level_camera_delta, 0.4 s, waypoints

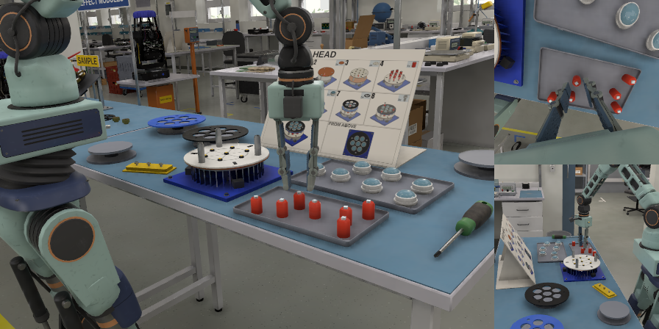R 81 305 872, 0 100 0, 97 0 -24, 32. Base. Camera 371, -2 30 95, 100 6 0

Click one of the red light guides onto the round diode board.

R500532500500500500500
